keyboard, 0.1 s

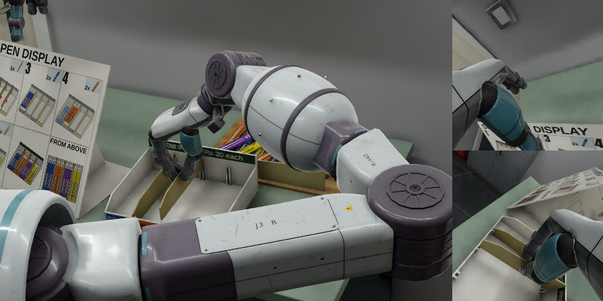R -127 771 1203, 0 100 10, -94 -3 35, 0, tips 21 48 153, 30 67 154, 6 66 154. L -421 531 1416, 0 100 0, -9 0 -100, 119, tips 22 14 152, 30 -130 154, 6 -130 154. Base. Camera 852, -3 52 86, 100 5 0

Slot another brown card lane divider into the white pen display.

R> f2
